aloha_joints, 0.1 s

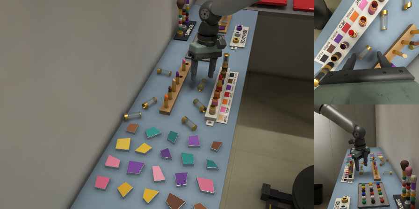R joints -20 52 -27 80 41 57 22, 660 85 48, 2 22 -97, 70 70 17, 64. Torso joints 495. Base. Camera 500 1000 689, 26 -72 -64, -95 -32 -3
[-0.341, 0.915, -0.464, 1.392, 0.722, 0.991, 0.384, 0.58, 0.495, 0.000, 0.000, 0.000]

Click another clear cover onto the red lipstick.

[-0.292, 0.913, -0.456, 1.404, 0.852, 1.040, 0.630, 0.29, 0.495, 0.000, 0.000, 0.000]
